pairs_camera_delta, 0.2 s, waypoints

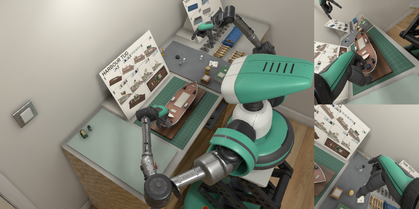R 242 -337 1441, -2 64 77, -83 -43 34, 72, tips 15 -12 123, 15 105 124, 6 44 74, -9 40 66, -21 39 60. L 27 89 1311, 4 60 80, -53 69 -49, 18, tips 15 -23 124, 15 -67 125, 6 -44 74, -10 -40 66, -22 -39 59. Base. Camera 1155, 0 -64 -77

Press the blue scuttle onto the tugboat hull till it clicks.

R: position x=-1 y=+0 z=+0 grip=-1 thumb thumb_x=+0 thumb_y=+0 thumb_z=+0 index index_x=+0 index_y=+0 index_z=+1 middle middle_x=+0 middle_y=+0 middle_z=+1 ring ring_x=+0 ring_y=+0 ring_z=+0 little little_x=+0 little_y=+0 little_z=+0 | L: position x=+1 y=+0 z=-1 rotation rx=-0.6 ry=-0.2 rz=+0.3 grip=+20 thumb thumb_x=+1 thumb_y=+9 thumb_z=+0 index index_x=+0 index_y=-23 index_z=+0 middle middle_x=+0 middle_y=+0 middle_z=+0 ring ring_x=+0 ring_y=+0 ring_z=+0 little little_x=+0 little_y=+0 little_z=+0 | base forward=+0 left=+0 turn_left=+0.0
